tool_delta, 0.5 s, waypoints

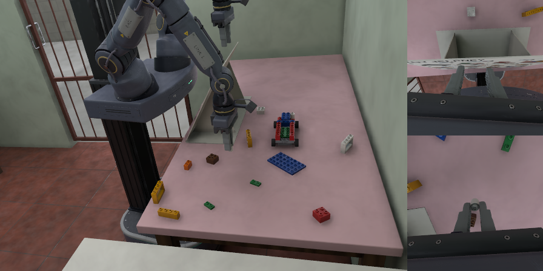R 2 588 934, 0 100 0, -34 -1 -94, 14. L 39 360 1323, 0 100 0, -39 0 -92, 36. Base. Camera 1417, -7 50 86, 99 14 0

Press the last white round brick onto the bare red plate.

R574316490501500494486 L500500500500500500500 B500500500
